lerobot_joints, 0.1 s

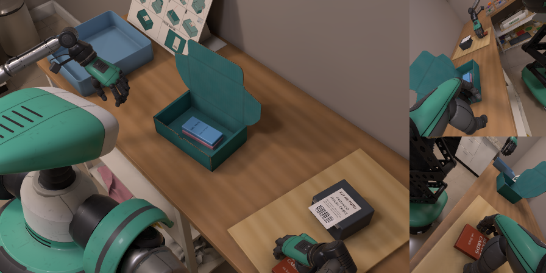R joints 66 108 -74 105 136 -66 -94, 346 -446 27, 0 0 -100, 26 97 0, 80, tips 15 -1 124, 21 94 125, 4 94 126, -12 94 122, -27 94 107. L joints 70 78 -42 114 117 -80 -44, 435 249 170, -1 0 -100, -19 98 0, 35, tips 15 -22 124, 21 -72 125, 4 -72 125, -12 -72 122, -27 -74 109. Torso joints 165. Base. Camera -155 -641 1157, 49 43 -76, 60 -79 -6
{"right_j1.pos": 66.0, "right_j2.pos": 108.1, "right_j3.pos": -73.9, "right_j4.pos": 104.8, "right_j5.pos": 136.5, "right_j6.pos": -65.9, "right_j7.pos": -94.3, "right_grip.pos": 83, "right_thumb_x.pos": 14.6, "right_thumb_y.pos": -1.0, "right_thumb_z.pos": 124.2, "right_index_x.pos": 21.0, "right_index_y.pos": 93.9, "right_index_z.pos": 125.2, "right_middle_x.pos": 3.7, "right_middle_y.pos": 94.4, "right_middle_z.pos": 125.6, "right_ring_x.pos": -12.3, "right_ring_y.pos": 94.3, "right_ring_z.pos": 121.8, "right_little_x.pos": -27.1, "right_little_y.pos": 94.1, "right_little_z.pos": 107.3, "left_j1.pos": 70.1, "left_j2.pos": 78.4, "left_j3.pos": -42.0, "left_j4.pos": 114.5, "left_j5.pos": 116.6, "left_j6.pos": -80.1, "left_j7.pos": -43.6, "left_grip.pos": 37, "left_thumb_x.pos": 15.0, "left_thumb_y.pos": -21.8, "left_thumb_z.pos": 124.1, "left_index_x.pos": 21.1, "left_index_y.pos": -72.3, "left_index_z.pos": 125.0, "left_middle_x.pos": 4.3, "left_middle_y.pos": -72.1, "left_middle_z.pos": 125.2, "left_ring_x.pos": -12.3, "left_ring_y.pos": -72.3, "left_ring_z.pos": 121.6, "left_little_x.pos": -27.4, "left_little_y.pos": -74.0, "left_little_z.pos": 109.4, "t1.pos": 165.5, "forward.pos": 0.0, "left.pos": 0.0, "turn_left.pos": 0.0}

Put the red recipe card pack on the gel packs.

{"right_j1.pos": 65.8, "right_j2.pos": 107.8, "right_j3.pos": -74.3, "right_j4.pos": 104.6, "right_j5.pos": 136.4, "right_j6.pos": -65.3, "right_j7.pos": -94.7, "right_grip.pos": 83, "right_thumb_x.pos": 14.7, "right_thumb_y.pos": -0.9, "right_thumb_z.pos": 124.2, "right_index_x.pos": 21.0, "right_index_y.pos": 94.1, "right_index_z.pos": 125.2, "right_middle_x.pos": 3.7, "right_middle_y.pos": 94.5, "right_middle_z.pos": 125.6, "right_ring_x.pos": -12.3, "right_ring_y.pos": 94.5, "right_ring_z.pos": 121.8, "right_little_x.pos": -27.4, "right_little_y.pos": 95.8, "right_little_z.pos": 107.1, "left_j1.pos": 70.2, "left_j2.pos": 78.2, "left_j3.pos": -42.0, "left_j4.pos": 114.4, "left_j5.pos": 116.5, "left_j6.pos": -80.2, "left_j7.pos": -43.5, "left_grip.pos": 37, "left_thumb_x.pos": 15.0, "left_thumb_y.pos": -21.6, "left_thumb_z.pos": 124.1, "left_index_x.pos": 21.1, "left_index_y.pos": -72.2, "left_index_z.pos": 125.1, "left_middle_x.pos": 4.2, "left_middle_y.pos": -72.1, "left_middle_z.pos": 125.2, "left_ring_x.pos": -12.4, "left_ring_y.pos": -71.9, "left_ring_z.pos": 121.6, "left_little_x.pos": -27.4, "left_little_y.pos": -74.1, "left_little_z.pos": 109.4, "t1.pos": 165.4, "forward.pos": 0.2, "left.pos": 0.0, "turn_left.pos": 0.0}
